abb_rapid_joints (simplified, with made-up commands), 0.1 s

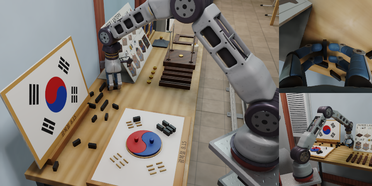R joints 63 40 84 0 56 -138, 613 -567 17, 0 0 -100, 25 97 0, 15, tips 18 -15 130, 18 15 130, -18 15 131, -18 -15 130. Torso joints 248. Base. Camera 1004 362 666, -41 -72 -57, -87 49 0
MoveAbsJ [62.7,40.4,83.7,0.1,56.1,-138.2], v10, fine, tool0;
g_MoveTo 14.5;
Set_thumb [18.4,-15.1,130.4];
Set_index [18.4,15.4,130.3];
Set_middle [-18.4,15.2,130.5];
Set_ring [-18.4,-15.0,130.1];
Set_torso [247.7];
Set_base [0.0,0.0,0.0];

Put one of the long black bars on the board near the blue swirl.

MoveAbsJ [62.7,40.7,83.7,0.1,55.7,-138.2], v40, fine, tool0;
g_MoveTo 4.8;
Set_thumb [18.4,-10.0,130.3];
Set_index [18.4,10.8,130.3];
Set_middle [-18.4,10.8,130.3];
Set_ring [-18.4,-11.3,130.1];
Set_base [-0.2,-0.2,0.0];
